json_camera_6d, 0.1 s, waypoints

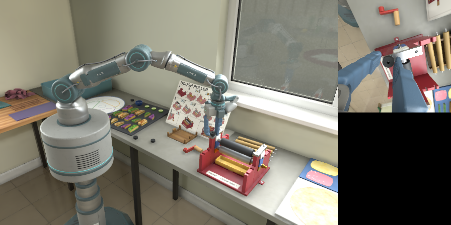R 227 97 1296, 0 90 43, 97 -11 24, 34. Base. Camera 838, 0 -90 -43
{"arm": {"position": [0.227, 0.097, 1.296], "rotation": [-0.261, -0.417, 0.870, 0.965, -0.113, 0.235], "gripper": 0.034}, "base": [0.000, 0.000, 0.000]}

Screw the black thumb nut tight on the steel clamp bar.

{"arm": {"position": [0.225, 0.095, 1.299], "rotation": [-0.516, -0.371, 0.772, 0.857, -0.222, 0.465], "gripper": 0.034}, "base": [0.000, 0.000, 0.000]}
